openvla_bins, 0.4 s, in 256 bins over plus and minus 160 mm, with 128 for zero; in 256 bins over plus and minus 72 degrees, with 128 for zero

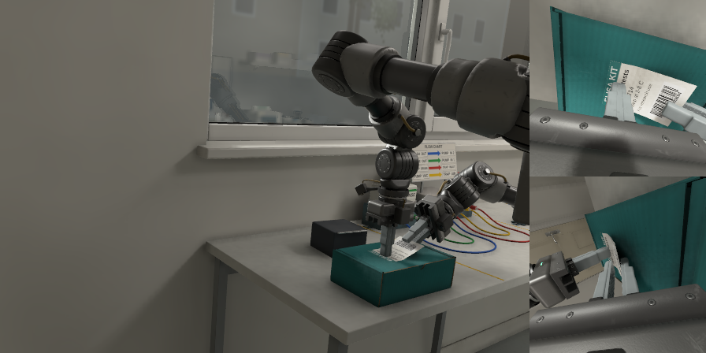R 354 159 1156, -75 55 -37, 37 81 45, 12. L 286 175 1114, -7 98 18, 84 -4 55, 0. Base. Camera 1248, 7 -98 -18

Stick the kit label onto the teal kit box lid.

130 128 129 128 128 128 28 128 128 128 128 128 128 0 128 128 128
